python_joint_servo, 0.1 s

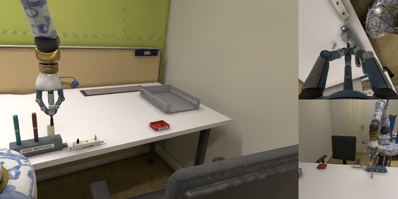R joints 12 25 13 116 -7 39 -141, 471 -2 154, 1 2 -100, -83 56 0, 3, tips 0 -10 145, 7 4 146, -9 4 146. Torso joints 531. Base. Camera -268 -325 495, 94 -4 -34, -1 -100 9
arm.servo_j([0.211, 0.440, 0.230, 2.020, -0.121, 0.683, -2.456])
arm.gripper.move(0.003)
arm.move_thumb(0.000, -0.010, 0.145)
arm.move_index(0.007, 0.004, 0.146)
arm.move_middle(-0.009, 0.004, 0.146)
torso.move(0.531)
base.move(0.000, 0.000, 0.000)

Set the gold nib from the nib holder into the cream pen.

arm.servo_j([0.209, 0.451, 0.228, 2.024, -0.125, 0.669, -2.452])
arm.gripper.move(0.000)
arm.move_thumb(0.000, -0.004, 0.142)
arm.move_index(-0.003, -0.002, 0.140)
arm.move_middle(0.000, 0.000, 0.140)
